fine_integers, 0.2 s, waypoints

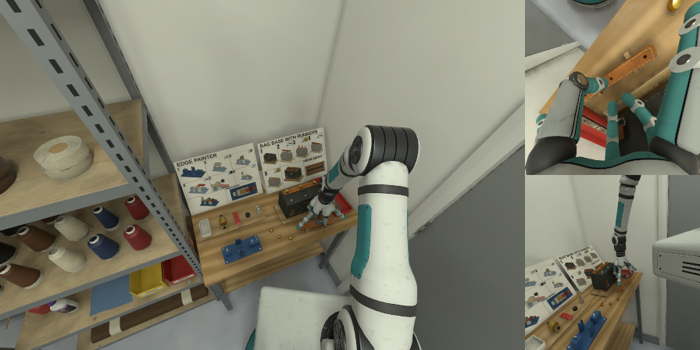R 562 -8 73, 0 0 -100, 94 33 0, 31, tips 0 -24 146, 113 -37 129, 14 19 147, -14 19 146, -113 -37 129. Base. Camera 21 196 953, 66 8 -75, 12 -99 0
56231,-815,7317,18158,25623,0,3143,0,-2384,14630,11307,-3691,12872,1389,1906,14667,-1383,1927,14626,-11328,-3670,12865,0,0,0

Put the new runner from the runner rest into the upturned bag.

56231,-815,3717,18163,25625,-1,3718,0,-2684,14630,11310,-3698,12866,1589,2206,14667,-1583,2128,14626,-11281,-3714,12880,-25,17,1
